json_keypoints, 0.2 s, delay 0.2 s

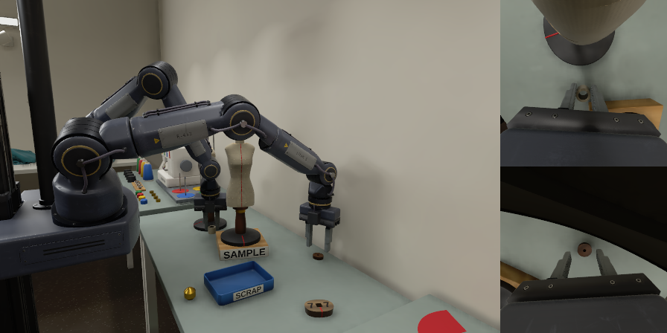R 654 -276 42, 0 0 -100, 39 -92 0, 48. L 432 31 38, 8 15 -99, 90 -43 0, 27. Base. Camera 71 -928 429, 47 87 -17, 88 -47 0
{"right": {"points": [654.3, -276.4, 161.6, 641.0, -244.6, 41.7, 667.6, -307.5, 41.5]}, "left": {"points": [422.4, 13.2, 156.2, 452.7, 21.0, 38.1, 410.6, 41.2, 37.8]}, "base": [0.0, 0.0, 0.000]}

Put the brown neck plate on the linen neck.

{"right": {"points": [654.3, -276.4, 161.6, 641.0, -244.6, 41.7, 667.7, -307.5, 41.6]}, "left": {"points": [411.6, 16.9, 244.2, 441.1, 21.9, 126.0, 404.8, 45.2, 125.8]}, "base": [-0.1, 0.0, 0.000]}
